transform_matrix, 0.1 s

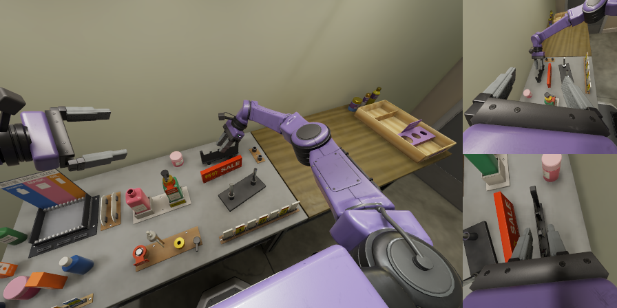R 660 -194 941, 0 62 -79, 100 0 0, 32. L 486 106 1280, 33 -84 -44, -90 -14 -41, 94. Base. Camera 122 -29 1554, 60 -24 -76, -37 -93 0
right matrix: -0.004 1.000 -0.002 0.660 0.787 0.004 0.617 -0.194 0.617 0.001 -0.787 0.941; gripper: 0.032
left matrix: -0.283 -0.901 0.329 0.486 -0.528 -0.141 -0.838 0.106 0.801 -0.411 -0.435 1.280; gripper: 0.094
base: 0.000 0.000 0.000

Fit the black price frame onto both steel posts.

right matrix: -0.005 1.000 0.001 0.660 0.787 0.003 0.617 -0.187 0.617 0.004 -0.787 0.925
left matrix: -0.281 -0.902 0.328 0.485 -0.527 -0.141 -0.838 0.106 0.802 -0.408 -0.436 1.280
